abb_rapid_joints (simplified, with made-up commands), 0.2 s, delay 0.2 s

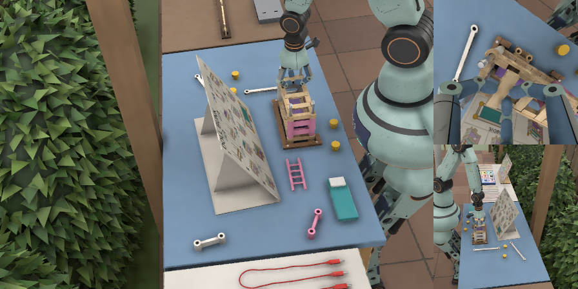R joints 35 23 140 -4 10 -121, 248 -201 133, 0 -8 -100, 0 100 -8, 19, tips 0 -22 132, 10 9 131, -13 9 131. Torso joints 308. Base. Camera 497 1050 1164, 1 -70 -71, -99 8 -10
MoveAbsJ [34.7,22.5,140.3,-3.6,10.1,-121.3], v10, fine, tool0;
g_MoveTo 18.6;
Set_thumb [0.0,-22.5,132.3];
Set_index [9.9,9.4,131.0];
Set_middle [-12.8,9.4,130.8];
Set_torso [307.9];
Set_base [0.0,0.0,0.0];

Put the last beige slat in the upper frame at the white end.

MoveAbsJ [34.6,23.6,140.4,-5.1,8.9,-119.5], v30, fine, tool0;
g_MoveTo 3.6;
Set_thumb [0.0,-16.3,129.3];
Set_index [7.3,4.7,128.3];
Set_middle [-10.6,5.8,128.6];
Set_base [-0.2,0.0,0.0];
